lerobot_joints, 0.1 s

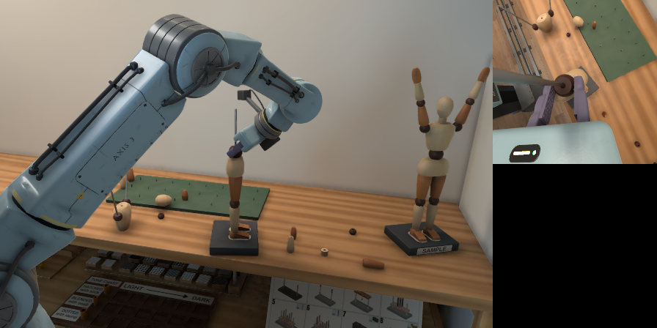R joints 47 41 21 77 7 91 36, 595 -203 246, 24 69 -68, 96 -27 6, 30. Torso joints 467. Camera -297 -430 541, 91 22 -34, 24 -97 2
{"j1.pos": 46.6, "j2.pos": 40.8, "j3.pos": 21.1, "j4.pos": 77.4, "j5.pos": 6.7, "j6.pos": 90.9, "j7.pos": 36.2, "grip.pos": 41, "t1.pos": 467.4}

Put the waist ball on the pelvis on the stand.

{"j1.pos": 46.6, "j2.pos": 40.8, "j3.pos": 21.1, "j4.pos": 77.4, "j5.pos": 6.7, "j6.pos": 90.9, "j7.pos": 36.2, "grip.pos": 76, "t1.pos": 467.4}
